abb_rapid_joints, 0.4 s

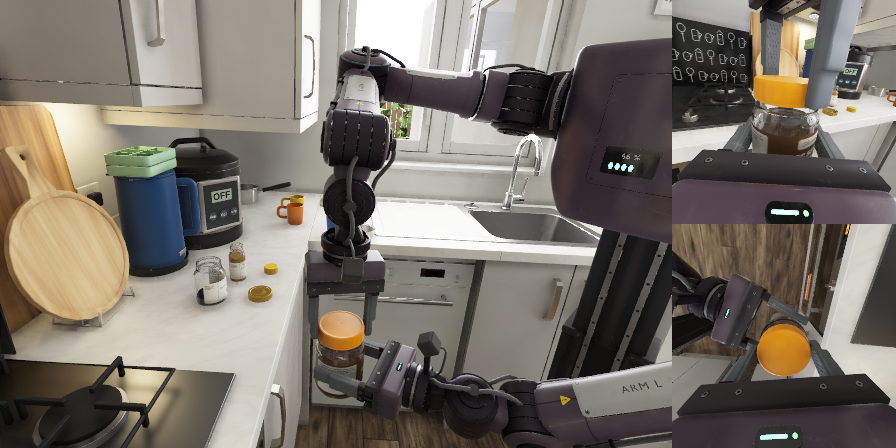R joints 102 53 -116 101 -73 4 -98, 474 -275 142, -1 0 -100, 83 -56 0, 72. L joints 48 -5 -115 51 38 10 -111, 477 -284 82, 37 -93 0, -93 -37 0, 75. Torso joints 890. Camera 801 42 477, -65 -68 -34, -73 68 4
T_ROB_R: MoveAbsJ [102.2,52.5,-116.3,101.5,-72.5,3.9,-97.8], vmax, fine, tool0;
T_ROB_R: g_MoveTo 72.3;
T_ROB_L: MoveAbsJ [47.9,-5.0,-115.3,51.0,38.2,9.9,-110.9], vmax, fine, tool0;
T_ROB_L: g_MoveTo 74.9;
Set_torso [889.7];

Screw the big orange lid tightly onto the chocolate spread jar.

T_ROB_R: MoveAbsJ [99.3,53.4,-113.5,101.4,-73.0,1.8,-50.0], vmax, fine, tool0;
T_ROB_R: g_MoveTo 62.5;
T_ROB_L: MoveAbsJ [47.1,-5.7,-115.3,49.4,38.8,10.7,-110.9], vmax, fine, tool0;
T_ROB_L: g_MoveTo 64.8;
Set_torso [895.4];
